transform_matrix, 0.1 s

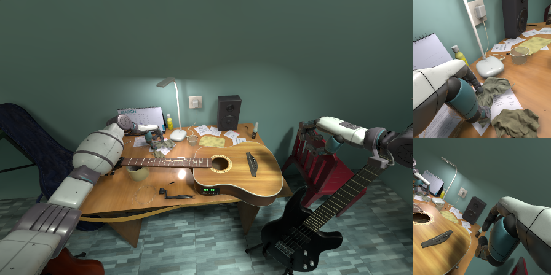R 593 -405 266, 39 19 -90, 87 24 43, 5, tips 24 40 133, 27 76 135, 9 54 93. L 926 215 23, -8 -26 -96, -87 50 -6, 22, tips 22 -29 153, 22 -88 154, 9 -54 93. Base. Head -6 40. Camera 224 -9 638, 76 -8 -64, -10 -99 0
right matrix: -0.300 0.872 0.388 0.593 0.951 0.243 0.189 -0.405 0.070 0.425 -0.902 0.266; gripper: 0.005; thumb: 0.024 0.040 0.133; index: 0.027 0.076 0.135; middle: 0.009 0.054 0.093
left matrix: -0.494 -0.866 -0.077 0.926 -0.830 0.496 -0.255 0.215 0.259 -0.062 -0.964 0.023; gripper: 0.022; thumb: 0.022 -0.029 0.153; index: 0.022 -0.088 0.154; middle: 0.009 -0.054 0.093
base: 0.000 0.000 0.000
head: -0.100 0.700

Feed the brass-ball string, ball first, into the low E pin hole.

right matrix: -0.300 0.872 0.387 0.594 0.951 0.243 0.189 -0.405 0.070 0.425 -0.902 0.266
left matrix: -0.493 -0.866 -0.076 0.926 -0.830 0.495 -0.256 0.215 0.260 -0.063 -0.964 0.020; gripper: 0.016; thumb: 0.022 -0.034 0.153; index: 0.022 -0.085 0.155
head: -0.101 0.700
